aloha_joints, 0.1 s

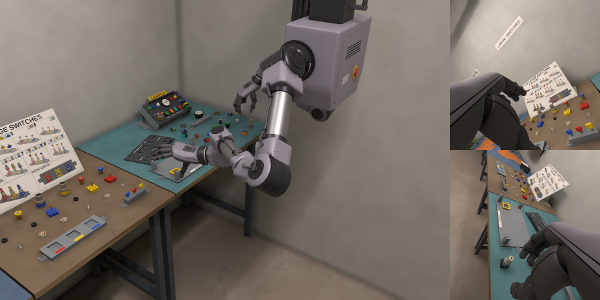R joints 6 13 117 42 -94 -38, 450 -237 197, 0 0 -100, 59 81 0, 40, tips 15 20 124, 23 74 125, 5 74 125, -11 41 66, -27 38 60. L joints -38 49 137 141 53 -96, 378 373 228, 61 22 -77, -72 -26 -64, 96, tips 15 12 123, 26 -105 124, 5 -106 125, -16 -106 122, -40 -102 103. Torso joints 604. Base. Camera -487 1266 981, 50 -71 -49, -82 -58 1
[-0.665, 0.854, 2.384, 2.453, 0.933, -1.680, 1.00, 0.015, 0.012, 0.123, 0.026, -0.105, 0.124, 0.005, -0.106, 0.125, -0.016, -0.106, 0.122, -0.040, -0.102, 0.103, 0.098, 0.233, 2.047, 0.729, -1.645, -0.663, 0.41, 0.015, 0.020, 0.124, 0.023, 0.074, 0.125, 0.005, 0.074, 0.125, -0.011, 0.041, 0.066, -0.027, 0.038, 0.060, 0.604, 0.000, 0.000, 0.000]

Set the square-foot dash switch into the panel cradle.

[-0.666, 0.857, 2.384, 2.454, 0.932, -1.677, 1.00, 0.015, 0.012, 0.123, 0.026, -0.105, 0.124, 0.005, -0.106, 0.125, -0.016, -0.106, 0.122, -0.040, -0.102, 0.103, 0.204, 0.131, 1.913, 0.709, -1.730, -0.851, 0.43, 0.015, 0.019, 0.125, 0.023, 0.075, 0.126, 0.005, 0.075, 0.125, -0.011, 0.041, 0.066, -0.027, 0.037, 0.060, 0.604, 0.000, 0.000, 0.000]
